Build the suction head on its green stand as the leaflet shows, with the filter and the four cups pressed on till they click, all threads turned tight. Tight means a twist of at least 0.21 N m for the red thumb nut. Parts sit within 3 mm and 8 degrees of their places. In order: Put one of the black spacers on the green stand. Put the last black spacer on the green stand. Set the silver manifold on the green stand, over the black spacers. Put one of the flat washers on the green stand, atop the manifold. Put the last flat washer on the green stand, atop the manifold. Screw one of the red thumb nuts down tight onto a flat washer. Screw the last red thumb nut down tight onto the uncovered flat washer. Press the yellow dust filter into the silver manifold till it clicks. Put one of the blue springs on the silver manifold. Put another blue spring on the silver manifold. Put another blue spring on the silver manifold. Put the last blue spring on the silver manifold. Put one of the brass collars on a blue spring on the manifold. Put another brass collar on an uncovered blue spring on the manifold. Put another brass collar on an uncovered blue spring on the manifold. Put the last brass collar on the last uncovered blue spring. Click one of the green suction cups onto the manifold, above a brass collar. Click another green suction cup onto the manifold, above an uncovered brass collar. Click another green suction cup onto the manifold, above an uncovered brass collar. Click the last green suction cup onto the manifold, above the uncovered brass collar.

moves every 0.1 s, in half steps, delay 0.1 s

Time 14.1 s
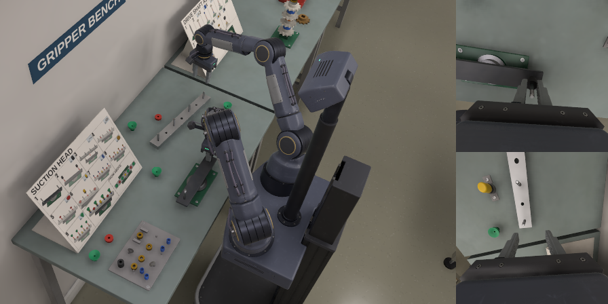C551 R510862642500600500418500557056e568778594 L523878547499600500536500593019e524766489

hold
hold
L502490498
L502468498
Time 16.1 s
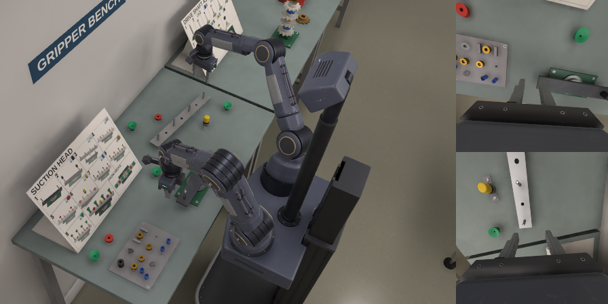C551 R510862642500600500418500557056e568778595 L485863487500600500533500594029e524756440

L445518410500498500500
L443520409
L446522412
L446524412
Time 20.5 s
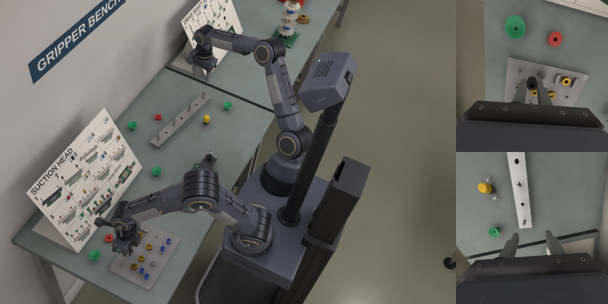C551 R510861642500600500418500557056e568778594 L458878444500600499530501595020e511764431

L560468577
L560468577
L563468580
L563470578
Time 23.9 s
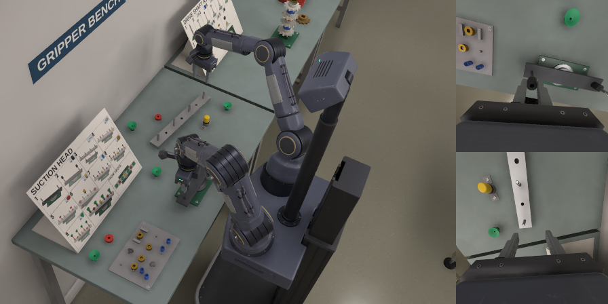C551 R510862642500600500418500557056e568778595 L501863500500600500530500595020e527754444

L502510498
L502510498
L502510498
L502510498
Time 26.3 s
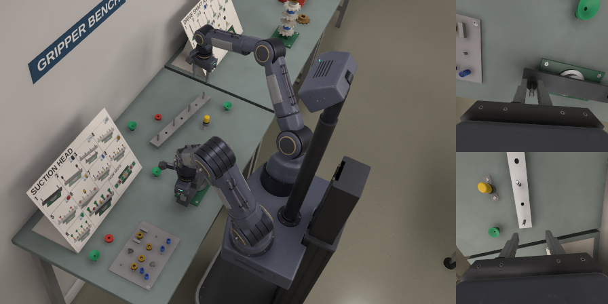C551 R510862642500600500418500557056e568778595 L501878500500600500530500595020e518758454

hold
L502500498
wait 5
L500500498500500500510
L500500498500500500508
hold
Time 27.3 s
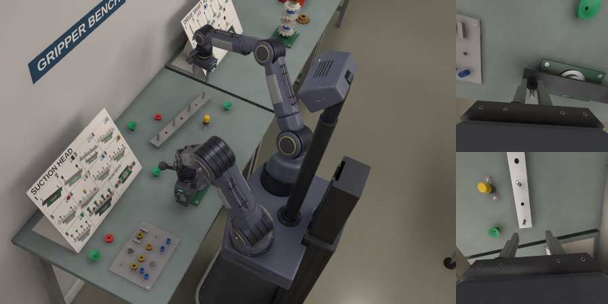C551 R510862642500600500418500557056e568778595 L501878500500600500530500595020e518758454

hold
hold
hold
R498502490 L502490500
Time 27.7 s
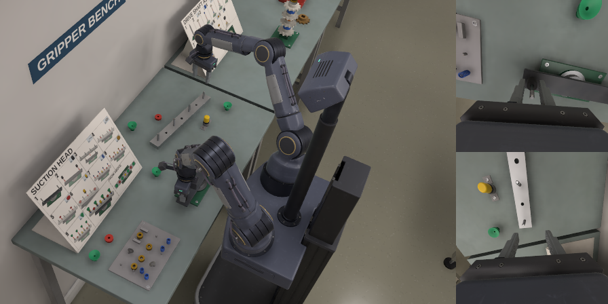C551 R510862642500600500418500557056e568778595 L501878500500600500530500595028e518758454

R488512470 L502468500
R476522445 L499448496
R467530427 L498436490
R461536416 L492434479
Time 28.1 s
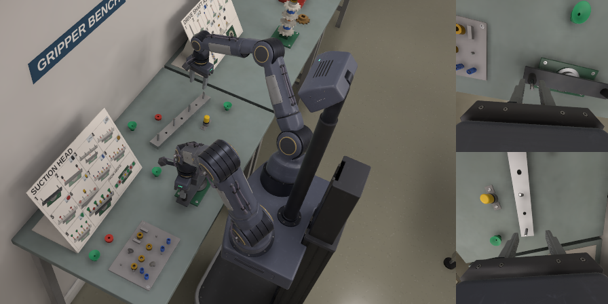C551 R506865634500600500418500557056e566777593 L500870500500600500530500595028e522756450

R460542412 L478440457
R461544416 L466452437500498500500
R463546417 L460468424
R467544427 L455480417500498500500
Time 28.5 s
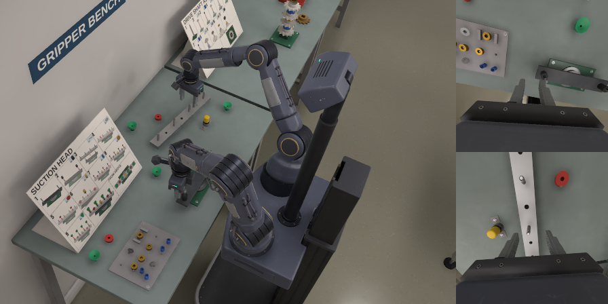C551 R496877613500600500418500557056e558777587 L494857487500600500529500596028e531754434

R476540443 L452488411
R488528468 L452494411
R496512487 L454500413
L454504413498498500500
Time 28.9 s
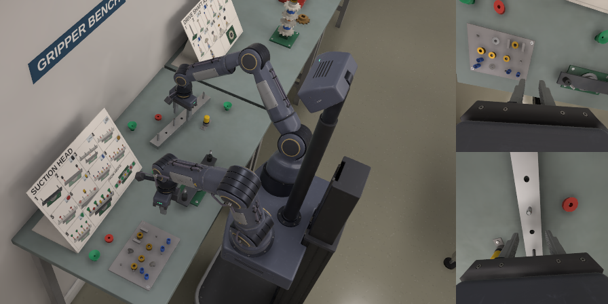C551 R492883605500600500418500557056e553779585 L483856468500600501529499596028e535754427

L452506411
L452508413
L454510415
L454512413500498500500
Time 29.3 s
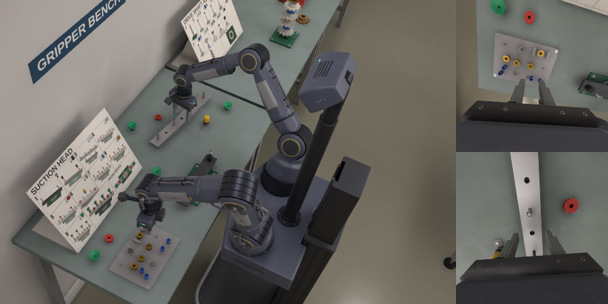C551 R492883605500600500418500557056e553779585 L472858448500600500528500596028e533755427

L455514417
L458514424498498502500
L469510440498498502500
L481506461
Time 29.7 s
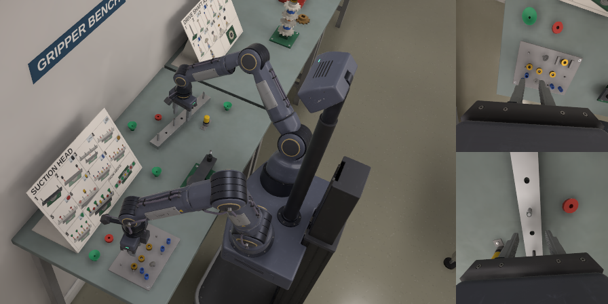C551 R492883605500600500418500557056e553779585 L463861433500600500526500596028e528757427

L493502483
hold
hold
hold
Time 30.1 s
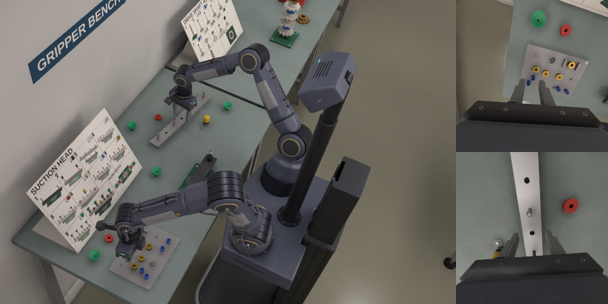C551 R492883605500600500418500557056e553779585 L461861430500600500526500596028e526757427

hold
L502498502
R504498499
L504498501
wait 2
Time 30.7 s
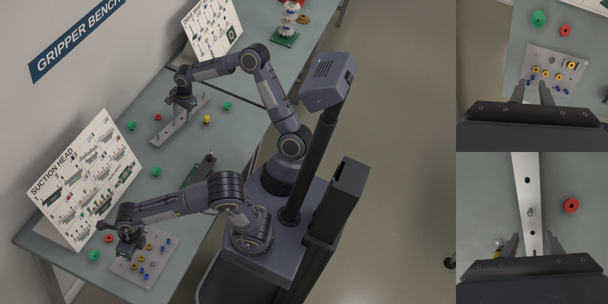C551 R492883605500600500418500557056e554779585 L462861430500600500526500597028e526757427

R500514500
R500530502
R500530502
R502520500
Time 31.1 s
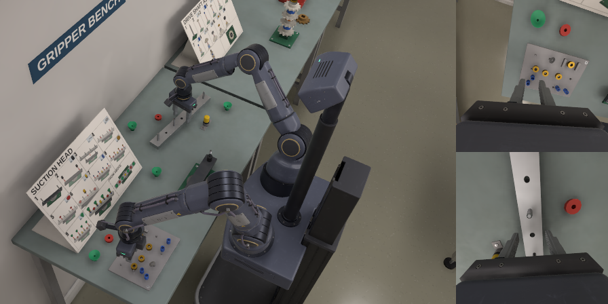C551 R492886605500600500418500557056e552781586 L462861430500600500526500597028e526757427

L502498500
hold
hold
R502500500500498500460
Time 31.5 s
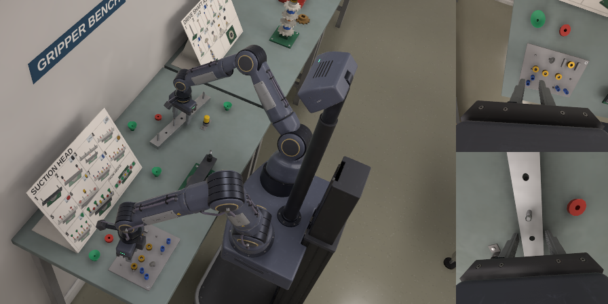C551 R492889605500600500418500557056e551782586 L462861430500600500526500597028e526757427

R502500500500498500460
R502498500500500500460
hold
hold
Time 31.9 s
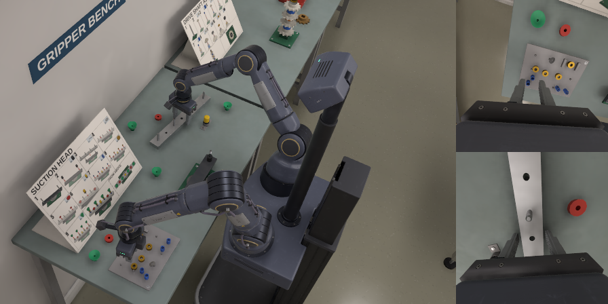C551 R492889605500600500417500556052e551782586 L462861430500600500526500597028e526757427

R502498500500500500460
R502498500500500502490
R502498500500500502490
R502488500500500500490
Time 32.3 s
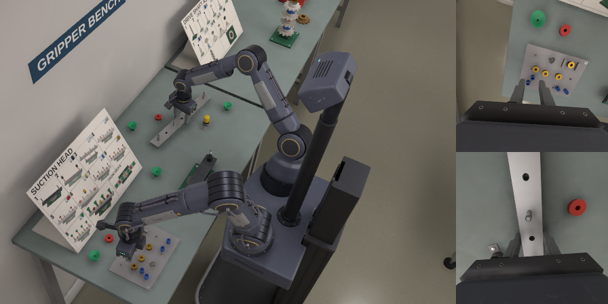C551 R492889605500600500417500556044e551782586 L462861430500600500526500597028e526757427

R502468500
R503446483500498502500
R510430455500496502500
R518430430500494500500
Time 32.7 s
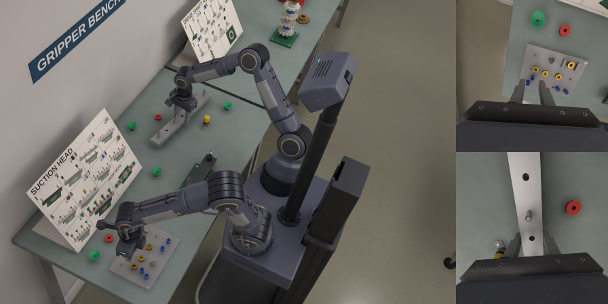C551 R493880600500600500417500555044e556776583 L462861430500600500526500597028e526757427

R523442413500494500500
R525454402500494500500
R527460398500494500500
R527464398
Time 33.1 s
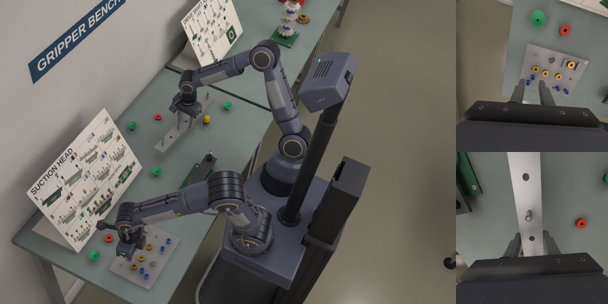C551 R498871583500600501415499552044e561768577 L462861430500600500526500597028e526757427

R526468396500496500500
R527470398500494500500
R527474398498494500500
R526476394498496500500
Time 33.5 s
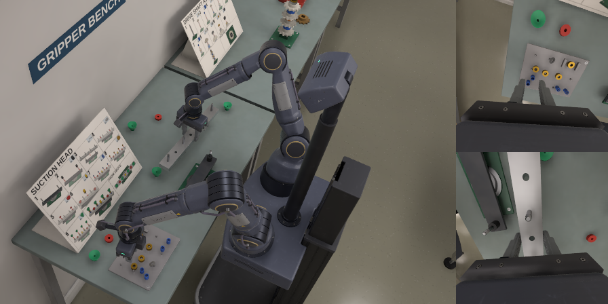C551 R504865557500600501413500549044e567760567 L462861430500600500526500597028e526757427

R528478393500496500500
R528480393500494500500
R528484395498492500500
R525492410498492500500
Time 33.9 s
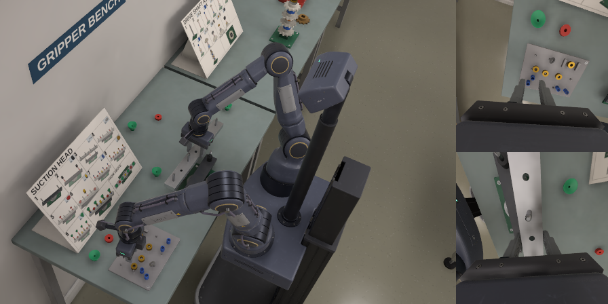C551 R509861534500600501411500546044e568757559 L462861430500600500526500597028e526757427

R518500432500494500500
R511502459500496500500
R505498485
hold
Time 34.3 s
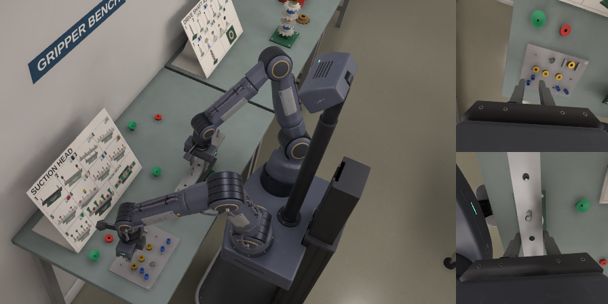C551 R512862523500600501410500543044e566757555 L462861430500600500526500597028e526757427

hold
hold
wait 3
R504496501500498500500
R504500501
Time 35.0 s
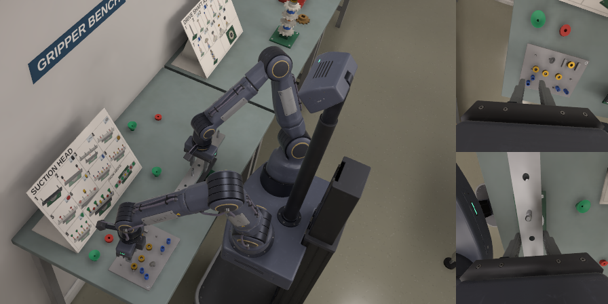C551 R512862523500600500409500542044e566757555 L462861430500600500526500597028e526757427

R502504500
R502506500
R502506502
R502504502
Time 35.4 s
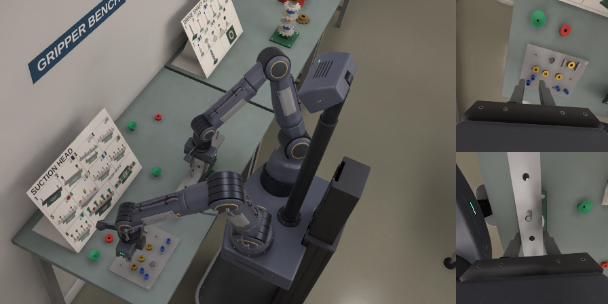C551 R512864523500600500409500542044e565758555 L462861430500600500526500597028e526757427

R502492500
hold
hold
hold
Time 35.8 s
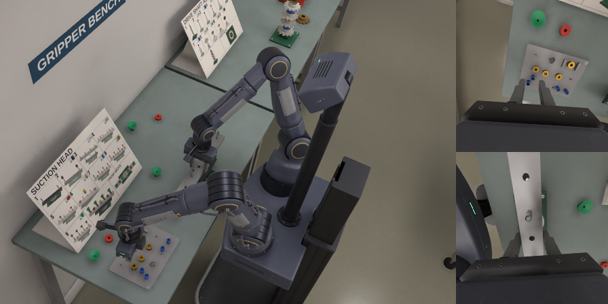C551 R512864523500600501409500542044e565758555 L462861430500600500526500597028e526757427

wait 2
R504494501
R504490501
hold
R502498500
R500504500
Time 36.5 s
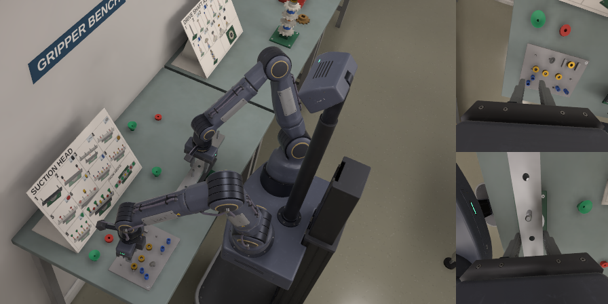C551 R512864523500600500409500542044e566758555 L462861430500600500526500597028e526757427

R502506502
R502494502
hold
hold
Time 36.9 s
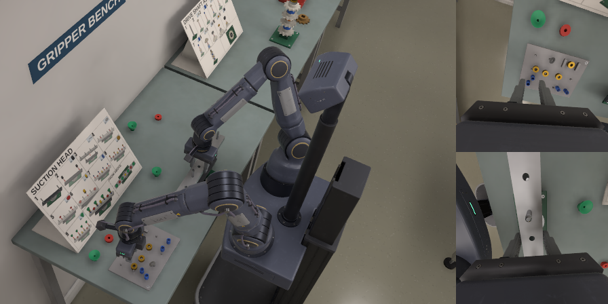C551 R512864523500600500409500542044e565758555 L462861430500600500526500597028e526757427

hold
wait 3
R502490502502502500500
hold
R502496500
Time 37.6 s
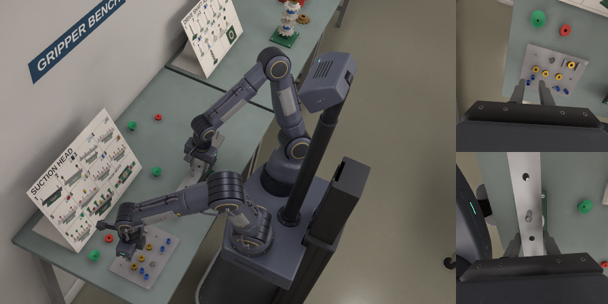C551 R512864523500600501409500542044e565758555 L462861430500600500526500597028e526757427

R502504500
R502506502
R502506502
R504506501
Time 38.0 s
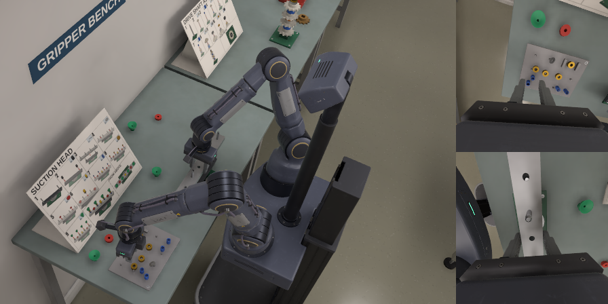C551 R512865523500600501410500543044e564758554 L462861430500600500526500597028e526757427

R504506501
R502506500
R502506500
R504504501
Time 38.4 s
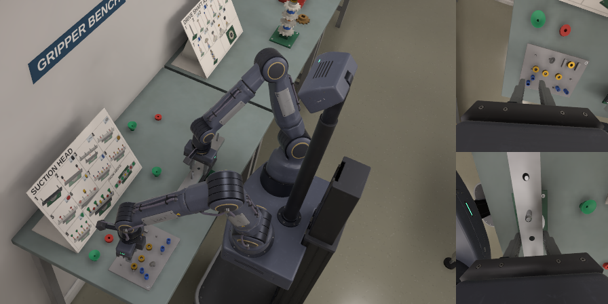C551 R512868523500600501410500543044e563759554 L462861430500600500526500597028e526757427

R502494502
hold
R502494500
hold
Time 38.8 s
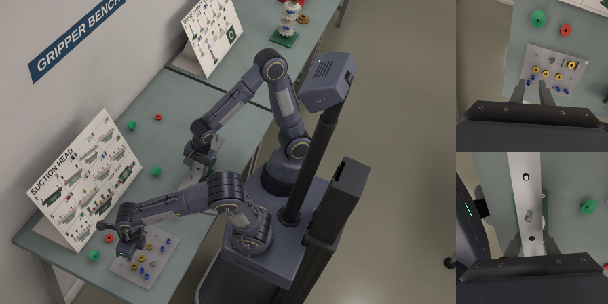C551 R512868523500600501410500543044e562759554 L462861430500600500526500597028e526757427

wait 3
R502492502
R502490502
R504494501
R504502501
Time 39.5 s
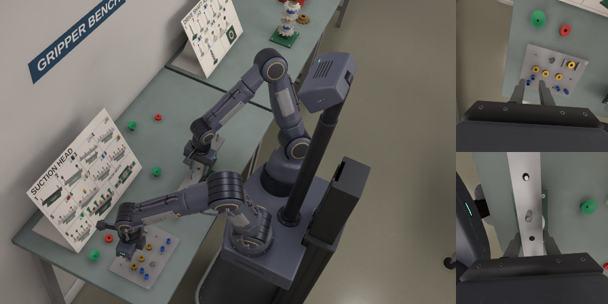C551 R512868523500600501410500543044e563759554 L462861430500600500526500597028e526757427

R502504502
hold
hold
hold
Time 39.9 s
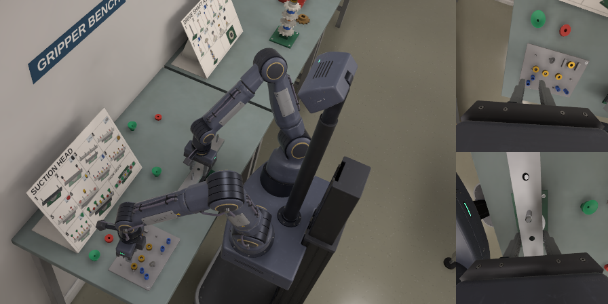C551 R512869524500600501410500543044e562759554 L462861430500600500526500597028e526757427

hold
R502492500502498500500
R502490500504498497500
R502490500
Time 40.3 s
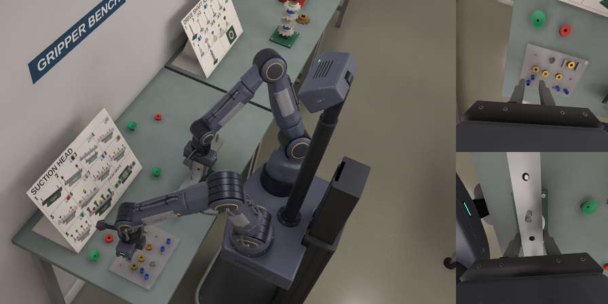C551 R512868523501600503409500542044e562759554 L462861430500600500526500597028e526757427

R504496499
R504500499
hold
hold
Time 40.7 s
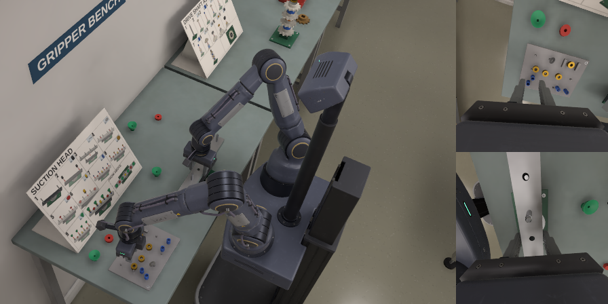C551 R512869523501600503409500542044e561759553 L462861430500600500526500597028e526757427

hold
hold
R502494502
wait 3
R504496499
R504500499
R504506499
R502508502
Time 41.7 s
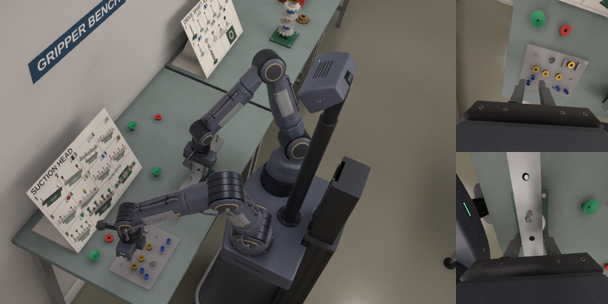C551 R512870523501600503409500542044e561759553 L462861430500600500526500597028e526757427

R502506502
R504506499
R504506499
R504504499
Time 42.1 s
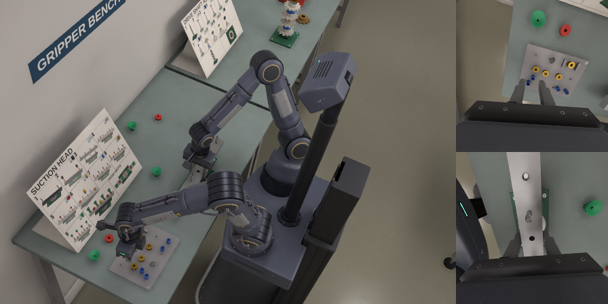C551 R512872523501600503409500542044e559760553 L462861430500600500526500597028e526757427

R504500501
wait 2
R502500502502500500510
R502500502502500500507
hold
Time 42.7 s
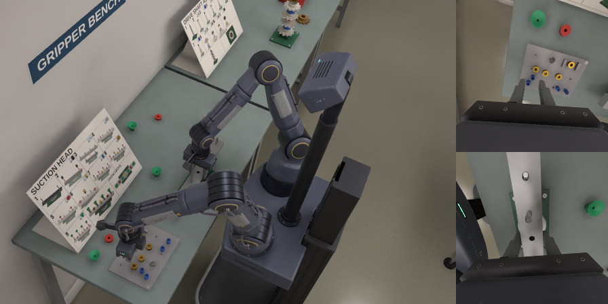C551 R512873523501600503409500542044e559760552 L462861430500600500526500597028e526757427

hold
hold
hold
R504494499 L504498501500500498500
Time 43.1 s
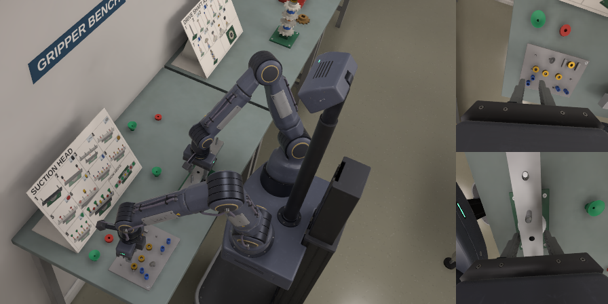C551 R512873523501600503409500542051e558761552 L462861430500600500526500597028e526757427

R504476501500504500500 L507500503499504492500
R503456504500510500500 L511506504496508487500
R502450514500522500500 L518516509493512481500
R505452526500532502500 L525526514492514477500
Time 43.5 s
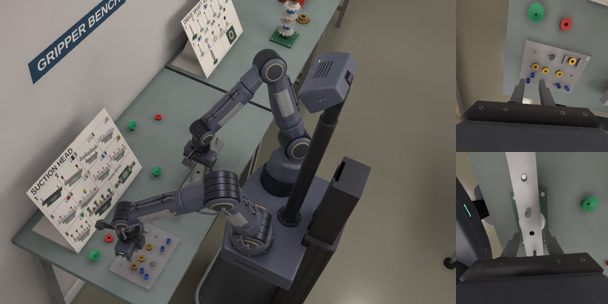C551 R512867524502600503412500548051e562759553 L463863430508600498530500595028e523758428

R508456543498536502500 L532536519489516473500
R512462557498538500500 L536544522489516473500
R515470573500538500500 L537548524489516473500
R515476583500536500500 L534550520487514474500
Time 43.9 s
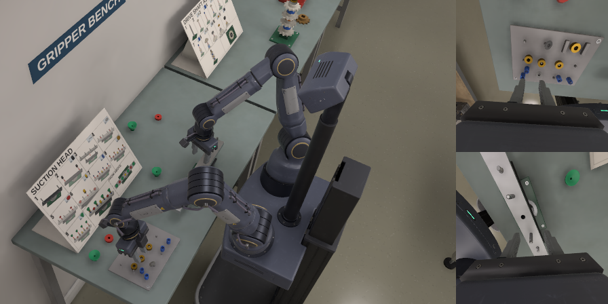C551 R513858534502600502428500570051e571756557 L469871434526596488541500591028e513762433

R515482595500536500500 L529546517488514476500
R516488601500536500500 L524536512488514478500
R516492603500536500500 L515524505491512483500
R517494607500536502500 L509514503492508489500
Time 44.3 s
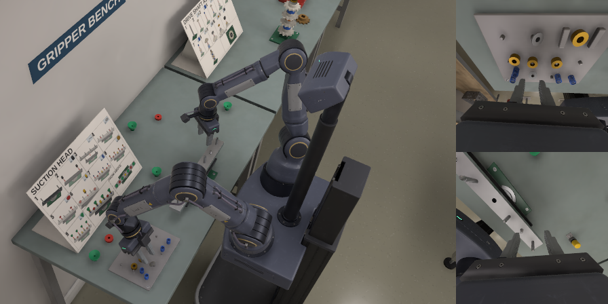C551 R516855555502600501451500587051e580755563 L475881438541588476551500586028e502769440

R519498606500532502500 L504504499
R519502606500532500500 L504500499500500498500
R517504605502532500500
R515506607502532500500
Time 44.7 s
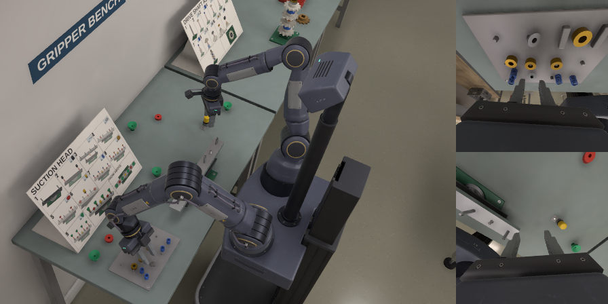C551 R520855579502600500474500597051e585755568 L476882438544586473553500585028e499771442

R515506607500532502500
R516508603500534502500
R519510604502536502500
R516512601502534500500
